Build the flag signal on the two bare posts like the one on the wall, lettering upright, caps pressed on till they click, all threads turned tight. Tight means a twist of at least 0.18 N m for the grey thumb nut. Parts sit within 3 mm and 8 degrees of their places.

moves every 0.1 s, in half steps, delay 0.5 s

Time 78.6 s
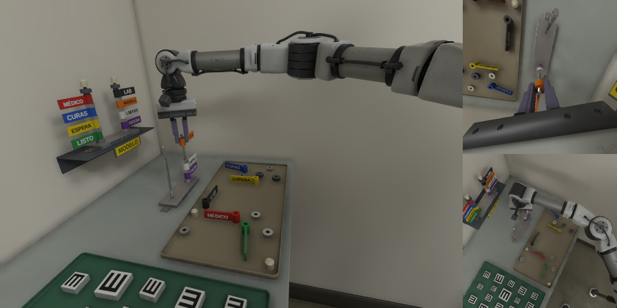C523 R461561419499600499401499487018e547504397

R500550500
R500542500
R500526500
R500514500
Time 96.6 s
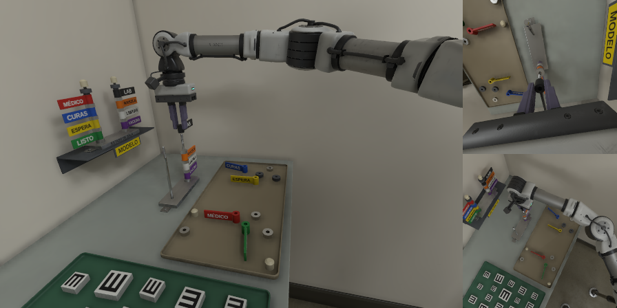C523 R461550420500600499403500524019e547498395

R500506500
R500510500
R500512500
R500512500
R500510500
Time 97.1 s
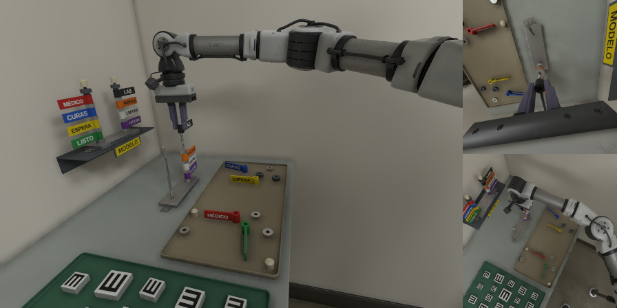C523 R461550420500600499403500524019e547499395

R500510500
R500510500
R500512500
R500512500
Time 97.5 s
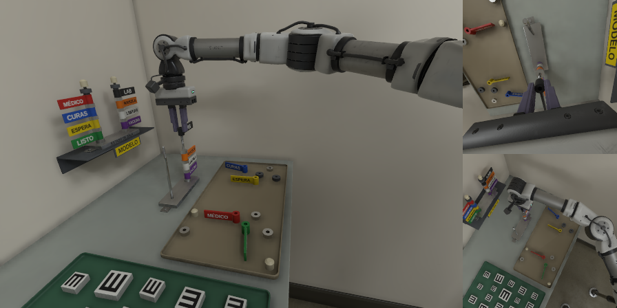C523 R460553420500600499403500524019e547499395

R500510500
R500510500
R500510500
R500512500
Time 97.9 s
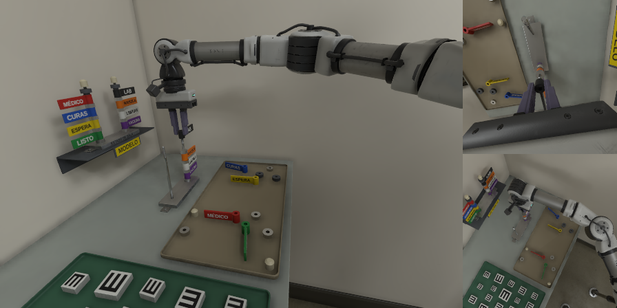C523 R461555420500600499403500524019e547501396

R500512500
R500512500
R500508498
R499506496
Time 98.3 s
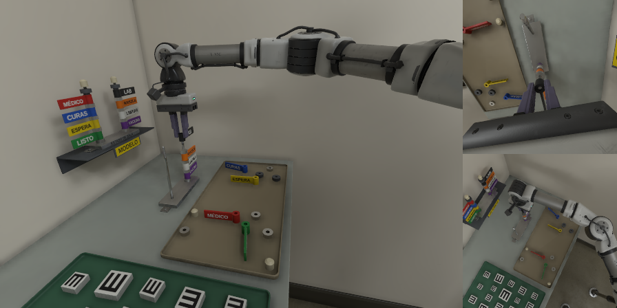C523 R461557420499600499403500524019e547502396

hold
R502504502
hold
R498504502
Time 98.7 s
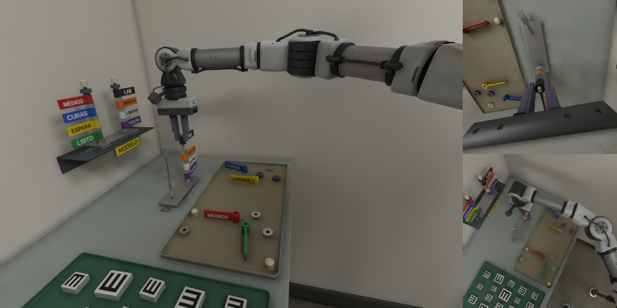C523 R461560420500600499403500524019e547503396

R496506499
R498508500
R502504500
hold
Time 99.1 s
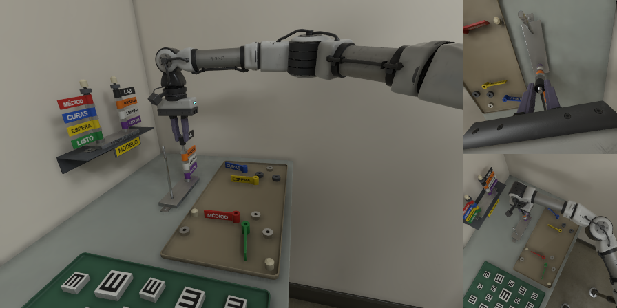C523 R461560419499600499403500524019e547503397

hold
hold
R500510502
R500518502
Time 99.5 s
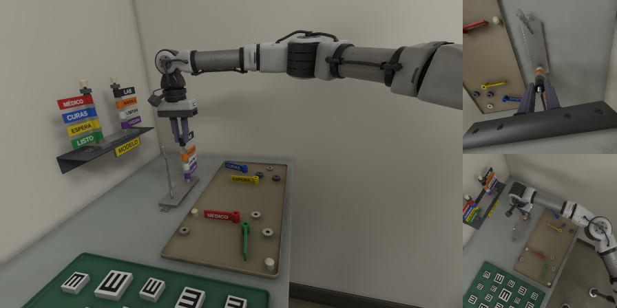C523 R460561419500600499403500524019e547504396

R500520500
R500516500
R500514500
R500512500
hold
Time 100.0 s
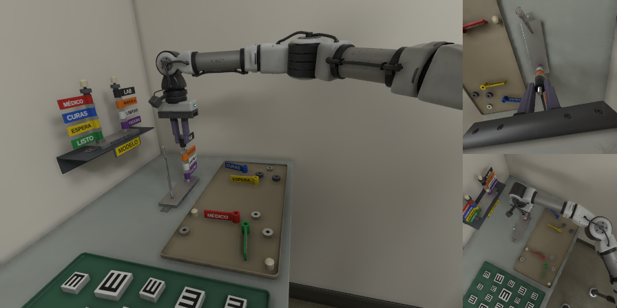C523 R460563420499600499403500524019e547505397

hold
R500506502
R502502500500500500511
R500500500
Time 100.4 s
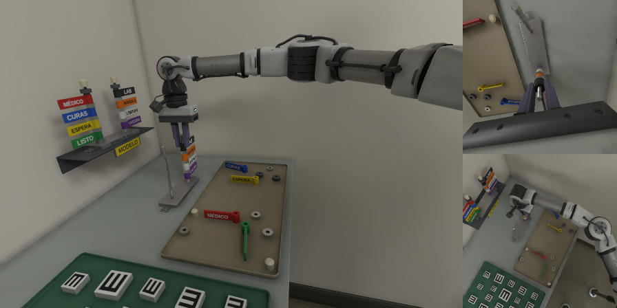C523 R460565420499600499403499524019e547506397

hold
hold
hold
hold
R500500500
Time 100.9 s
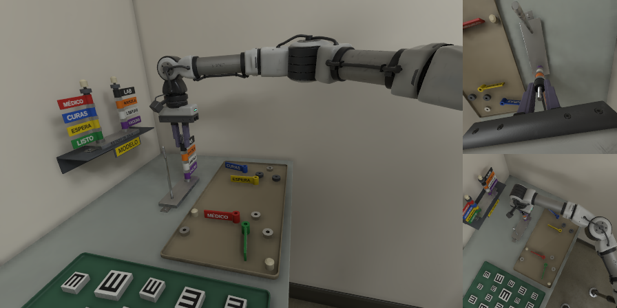C523 R461565420499600499403499524019e548506397

hold
hold
R503490513
R508476528
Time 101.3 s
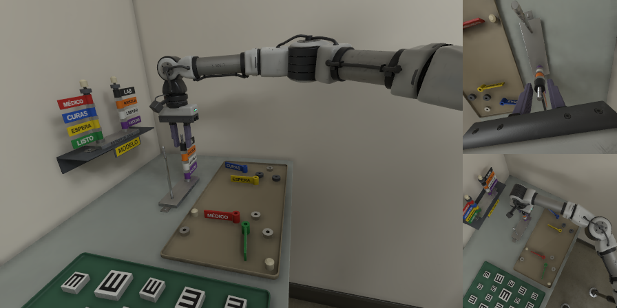C523 R460565420499600499403499524030e548506397

R524456544500496500500
R541446547500492498512
R574452530500482500500
R602470501500472500500
R617506488500466500500
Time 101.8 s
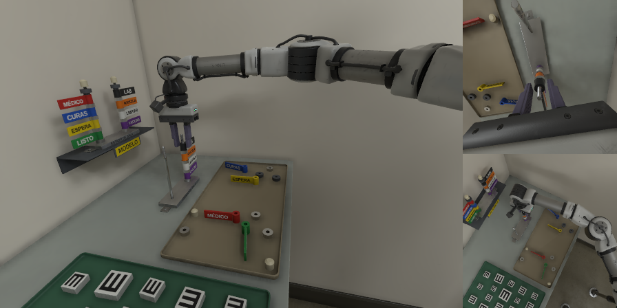C523 R461564421499600499403499524030e548505397

R616538481500462500500
R610562482498462500500
R605574485498464498500
R605578487498464498500
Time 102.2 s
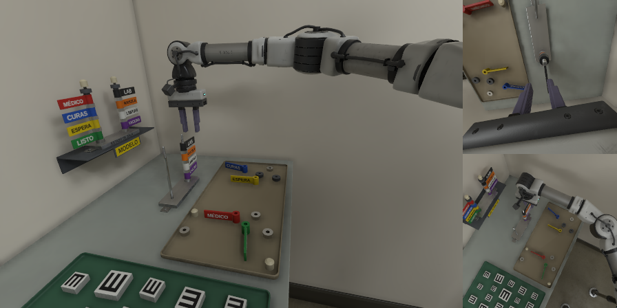C523 R470555429499600499401499517030e555500400

R602576489498466500500
R592574489500468500500
R576572489500474500500
R546562493498484500500
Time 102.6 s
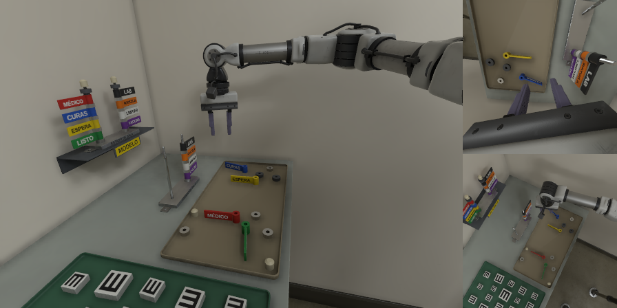C523 R494560426499600500400499491042e583501409

R519546498
R504530501500498500500
R502518500
hold
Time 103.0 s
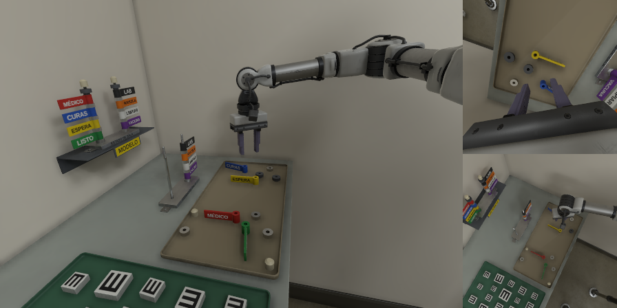C523 R516577423499600500406499466042e604508410

hold
hold
hold
R498514502
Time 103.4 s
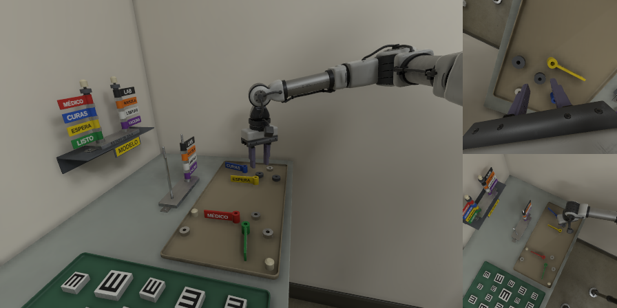C523 R522587422498600499409498459042e610513410

R498528502
R498536500
R500534500
R500524500e498522500
R500514500e498516500
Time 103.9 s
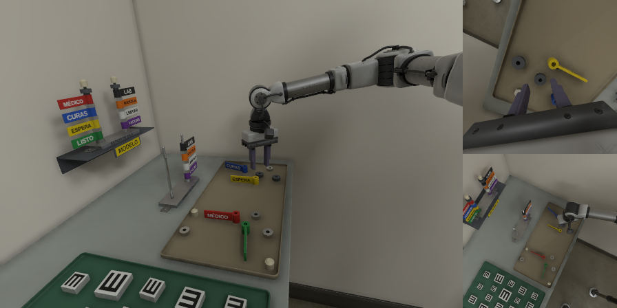C523 R522588422498600499409498459042e610513410

hold
R500502500
hold
hold
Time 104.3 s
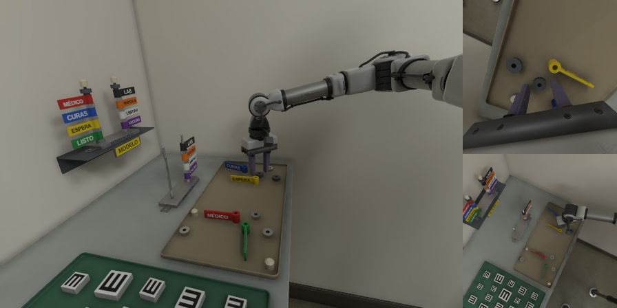C523 R522595422498600499409498459042e609517410

R500500500500500498460
R500500500500500498460
R500500500500500500460
hold
hold
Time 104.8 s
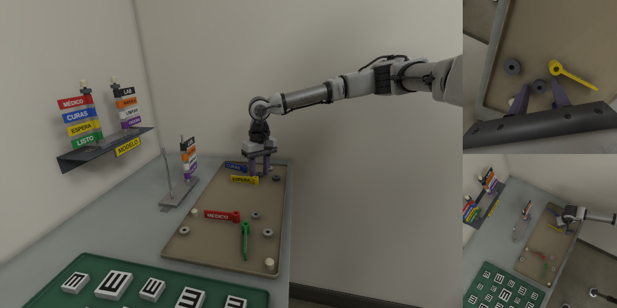C523 R522596422498600499409498459042e609519410

R500500500500500500474
hold
hold
hold
